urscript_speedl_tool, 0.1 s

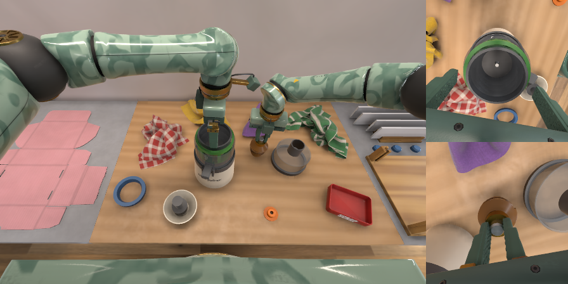R 175 540 404, 0 100 0, 99 0 -16, 19. L 6 395 335, 0 100 0, -7 0 -100, 110. Base. Head 0 54. Camera 662, 0 81 58, 100 0 0

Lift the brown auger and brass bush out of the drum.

speedl(in_tool([0.000, 0.000, 0.000, 0.00, 0.00, 0.00]), a=5) # right
rq_move(255) # right
speedl(in_tool([0.000, 0.000, 0.000, 0.00, 0.00, 0.00]), a=5) # left
rq_move(0) # left
set_base([0.000, 0.000, 0.00])
set_head([0.00, 0.00])
